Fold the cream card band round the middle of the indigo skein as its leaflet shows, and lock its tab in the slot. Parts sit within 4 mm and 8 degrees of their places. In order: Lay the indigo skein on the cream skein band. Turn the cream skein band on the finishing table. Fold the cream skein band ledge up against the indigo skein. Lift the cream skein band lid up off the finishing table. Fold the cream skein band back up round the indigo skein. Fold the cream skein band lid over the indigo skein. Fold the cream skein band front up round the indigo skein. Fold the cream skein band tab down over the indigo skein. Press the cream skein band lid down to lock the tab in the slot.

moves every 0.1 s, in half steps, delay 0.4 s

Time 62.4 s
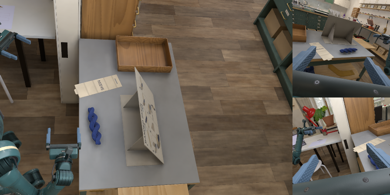C556 R468807400485507599599505515110e447871339 L406807500594507468468495405110e318861487

hold
R500496500 L500496500
R500484500e500484500 L500484500e500484500
R500468500e498468501 L500468500e499468498
R500454500e502454499 L500454500e500454500
R500446500e510450498 L500446500e500450506
R500446500e510450498 L500446500e500450506
R500456500e502456499 L500456500e500456500
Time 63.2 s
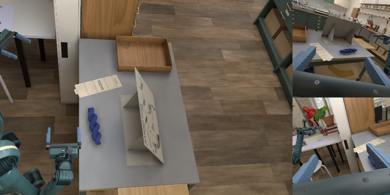C556 R468804400485507599599505515110e447870339 L406804501594507468468495405110e318860488

R500458500e498458501 L500458500e500458500
R500456500e500456500 L500456500e500456500
R500458500e498458501 L500458500e499458498
R500458500e498458501 L500460500e499458498
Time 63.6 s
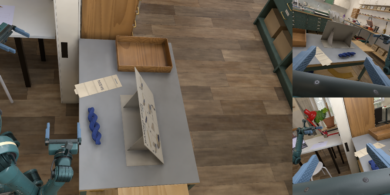C556 R468794400485508599599505514110e449860338 L406794501594507468468495405110e318849489

R500462500e494460502 L500462500e500460496
R500470500e486466502 L500470500e500466489
hold
hold
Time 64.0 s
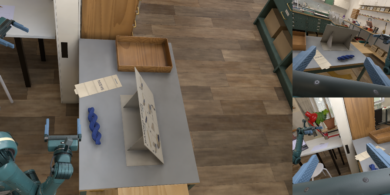C556 R468785400485507599599505515110e449851338 L406785501594507468468495405110e318840489

L500500500
hold
hold
hold
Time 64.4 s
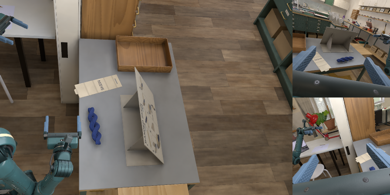C556 R468780400485507599599505514110e446844339 L406780500594507468468495405110e318834487

B503503494
B508509482
B515516468
B522523456
B528528446
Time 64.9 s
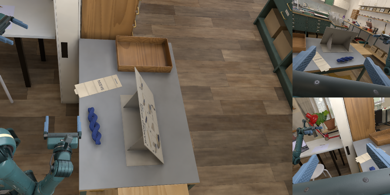C556 R468780400485507599599505514110e447844339 L406780501594507468468495405110e318834487

B531531439
B533532434
B532532434
B531531436
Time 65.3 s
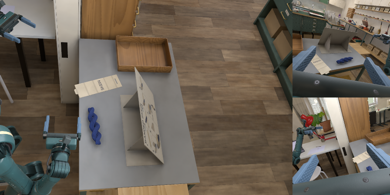C556 R469780400493507600600505506110e443844340 L416780505591507460460495408110e327834499

B528528443
B524524452
B518519463
B512512476
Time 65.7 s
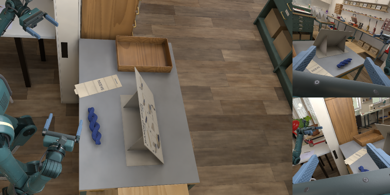C556 R472780399512507599599505488110e435844346 L439780513582507444444495417110e351834524

B505505490
hold
hold
hold
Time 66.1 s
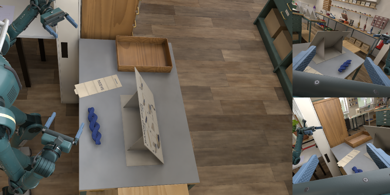C556 R474780399526508596596505473110e430844351 L458780516573507432432495426110e372834540

hold
R506504504498500501476 L507500491509504501494
R513510510494498500500 L512502478518508501500
R521514515490496502500 L518502469527512502500
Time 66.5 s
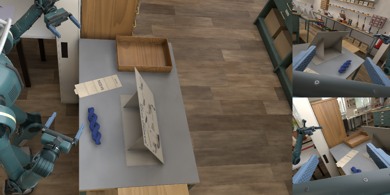C556 R474780399528507596596505472110e429844352 L460780516572507431431495428110e375834541

R525518518488496503500 L522502463531514502500
R528522521486496503500 L524504462534516503500
R531526522484496504500 L522506465532516504500
R532530521484494502500 L523506467532516504500
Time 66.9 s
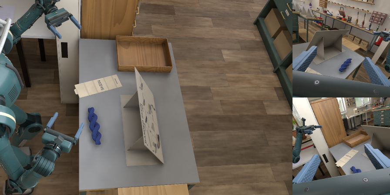C556 R476781400527509596596505472097e430844352 L462780514570512430429499429104e376831544

R532534521484494502500 L523508467533516502500
R532536519484494502500 L522510469533518502500
R529536518484492502500 L521512472533518502500
R528536515483492500500 L522512474533516502500
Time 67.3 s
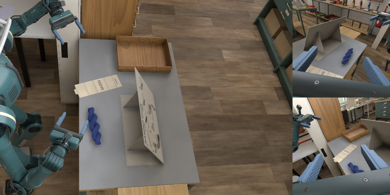C556 R481785404524519595597504475086e434841349 L466781506561530427422513439104e384821552

R528538515483492500500e520490501 L524514473533518502500
R527540513485492500500 L524514473532518500500
R526542511485490500500 L524516475532518500500
R523540510485490500500 L523518478530520501500
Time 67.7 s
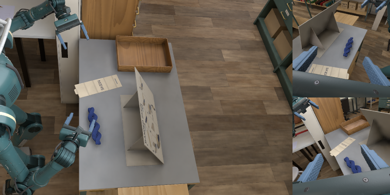C556 R488793408518531593598503480086e438839348 L471783500551549429414524454104e395811556

R523542508485490500500 L522520480530520501500
R522544506485490500500 L523524482532520500500
R519546505485490500500 L524526484532520500500
R519546505485490500500 L524526486530520499500
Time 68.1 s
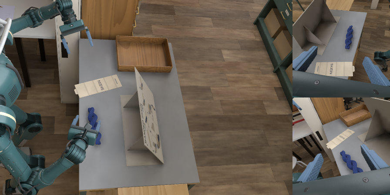C556 R494801411512541590599501486086e442836347 L476786494542565437409533473104e408804555

R519546503485490500500e513494505 L523528488530522499500
R518546501487488499500 L522532491530522499500e528472489
R518548501487488499500 L523534493530522499500e526468489
R517548500487488499500e511486489 L524536495530522499500e522470491
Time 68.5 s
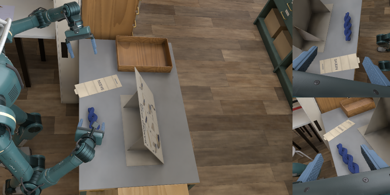C556 R498810413505551586600500494086e445834347 L481791490533579448407536495104e419799551

R514550498487488499500e511480478 L524540496530524499500e521472489
R514550497487488499500e511482485 L525542498527524498500e519480488
R514550497487488499500 L524544501527524498500
R514550497487488499500 L524548505527524498500
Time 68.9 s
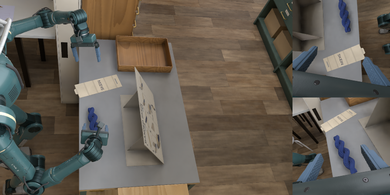C556 R502820413498559581600499502086e447833348 L486797488526588461408535518104e425794548

R513550495488488498500 L523550508527526498500
R512550493488488498500 L524554512525526498500
R510550494488488498500 L524558512525528498500
R509546494488488498500 L526564515525528498500
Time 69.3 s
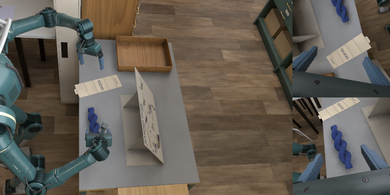C556 R505831413492567574599500512086e450830345 L491806488522595477414530541104e430790545

R507538495490490497500 L525566518523528497500
R507530495493492499500 L524572522521530498500
R505522496496494500500 L524576527521530498500
R504512498497496499500 L523578530521530498500
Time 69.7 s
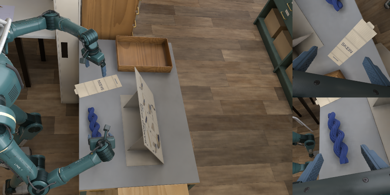C556 R507842411486573567598500521086e452829346 L496818490519598491424521562104e433791541

L522580532519530499500
R500500500 L518572529514526498500
L514556523510520498500
L508530514506512500500
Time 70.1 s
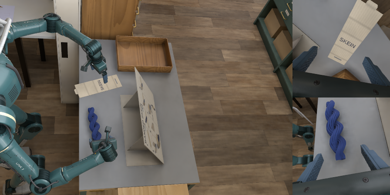C556 R509848410482576562596500527086e453828347 L501833494520598502440510579104e433794540

hold
L500500500
hold
hold
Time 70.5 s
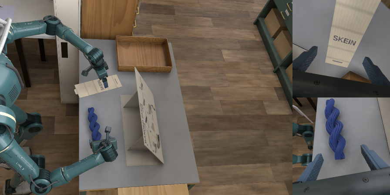C556 R509849410482577562596500528086e453828347 L505847500522597509456501590104e432797539

hold
R495512509 L496522500500500500497
R488524518e489516511 L493544499500502500497
R481536527500498500500e484522515 L493558499
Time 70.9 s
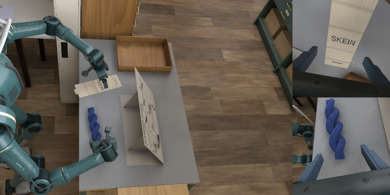C556 R509849410482577562596500528086e453828347 L505849501522597510458500591104e432798539

R480542530500498500460 L495554498
R485540526500498500460 L497544499
R490532519500500500460 L499530498
R496518510500500500460 L500516500
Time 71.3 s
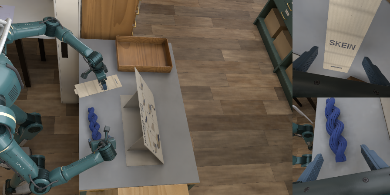C556 R507852413482576562596500528086e452829348 L504855501522597510459500591101e432800539

R500506504500500500460
R500500500500500500460
R500500500500500500490
R500500500500500500490
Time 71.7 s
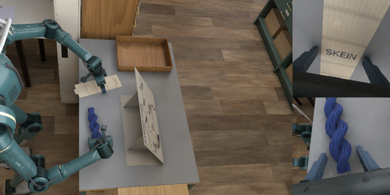C556 R504859418482577562596500529062e450833350 L504862501522597510459500591101e431803538

R503500501500500500490 L500508500497500499484
hold
hold
R500500500
hold
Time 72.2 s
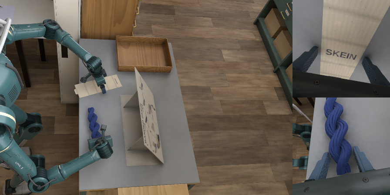C556 R504860418482576562596500529053e449833351 L504862501522597511459499591101e431803538

hold
L499508498497500499495
hold
hold
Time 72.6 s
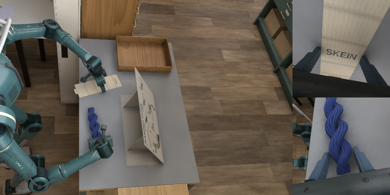C556 R504860418482576562596500529053e449833351 L504862501522597511459499591089e431803538

R500496500 L498502501498492501500
R500490500 L499496503498482501500
R501480502 L499496507497472499500
R501472502500500500500 L497496508500466500500
R500468506 L496500510500462500500
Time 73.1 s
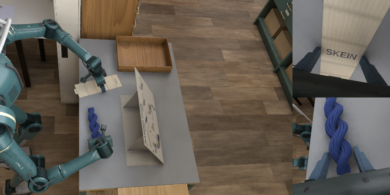C556 R504860418482577562596500529053e449833351 L504862501522597511458499591089e431803538

R500472511501502502500 L496500510500462500500e503512490
R500480515501504502500 L492500512500462500500
R499488520502504499500 L491500510500462500500
R499494520502504499500 L494498511500462500500
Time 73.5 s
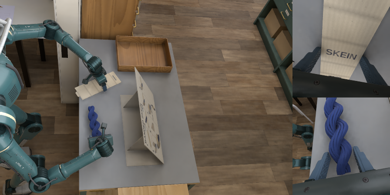C556 R504855418482577561596500529053e450832350 L503862502519597515440500580089e431804538

R499498518500504500500 L492500512501462502500
R499500513 L490500513501462502500
R498500512500502500500 L491500510500462500500
R500500511 L492500512500462500500
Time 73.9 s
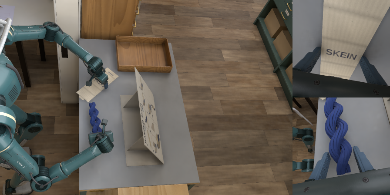C556 R504852421483577562596500526053e452831351 L502862504515597519420500560089e431805536

R500500511502502499500 L490500513500462500500
R500498511502504499500 L491500515500460500500
R498498512e498506512 L492500512500462500500
R499500509 L494500511500462500500
